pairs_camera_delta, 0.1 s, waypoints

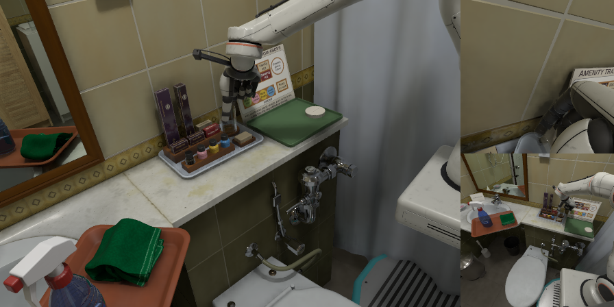R -9 -133 1106, -15 80 58, 11 -56 82, 41, tips 21 24 176, 21 109 178, 9 63 96, -14 57 84, -32 59 76. Base. Camera 577, -12 -83 -55

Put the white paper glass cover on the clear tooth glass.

position x=+0 y=-1 z=-1 rotation rx=+0.1 ry=-0.2 rz=-0.5 grip=+1 thumb thumb_x=+0 thumb_y=+0 thumb_z=+0 index index_x=+0 index_y=-1 index_z=+0 middle middle_x=+0 middle_y=-1 middle_z=+8 ring ring_x=+0 ring_y=+1 ring_z=+4 little little_x=+1 little_y=-3 little_z=+6 | base forward=+0 left=+0 turn_left=+0.0
